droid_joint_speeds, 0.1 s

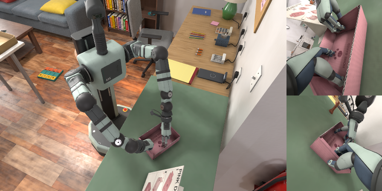R joints 114 14 15 71 -24 -41 -74, 573 -119 32, 2 0 -100, 11 99 1, 3, tips 13 31 104, 19 46 105, 5 46 104, -9 36 45. L joints 119 -2 19 86 -5 -2 -33, 581 13 12, 3 -2 -100, -75 66 -3, 81, tips 13 10 102, 20 -89 104, 5 -91 106, -8 -34 55. Torso joints 625. Base. Camera 910 -441 1043, -49 43 -76, 67 74 0

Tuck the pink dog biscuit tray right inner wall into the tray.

[-0.01, 0.00, 0.00, -0.02, 0.00, -0.01, 0.00, 1.00, 0.000, 0.000, 0.000, 0.000, 0.000, 0.000, 0.001, 0.009, 0.001, 0.000, 0.000, 0.000, 0.00, 0.00, 0.00, 0.00, 0.00, 0.00, 0.00, 0.10, 0.000, 0.000, 0.000, 0.000, 0.000, 0.000, 0.000, 0.000, 0.000, 0.000, 0.000, 0.000, -0.001, 0.000, 0.000, 0.00]
